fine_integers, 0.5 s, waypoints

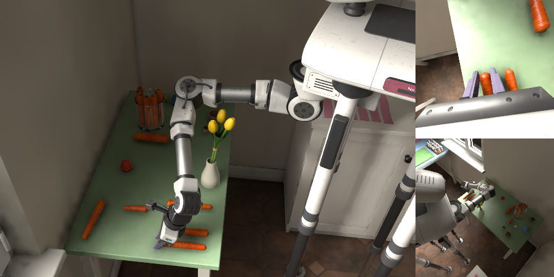R 524 431 17, 40 15 -91, 36 -93 0, 25. Base. Camera 60 1077 1161, 32 -68 -67, -89 -45 3
52399,43127,1748,-29427,-5459,-6564,2469,0,0,0

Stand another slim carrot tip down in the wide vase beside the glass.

50399,42258,9043,-30331,-5614,-3388,2369,0,0,0
